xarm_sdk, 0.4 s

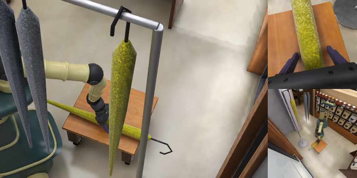R 494 -124 296, 29 -40 -87, -71 -70 8, 86. Camera 58 -1214 2527, 25 48 -84, 91 -40 4
arm.set_servo_cartesian([493.7, -123.5, 296.2, 174.9, -29.2, -43.3])
arm.set_gripper_position(664)

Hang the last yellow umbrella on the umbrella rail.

arm.set_servo_cartesian([494.1, -123.4, 296.7, 174.9, -29.2, -43.3])
arm.set_gripper_position(358)
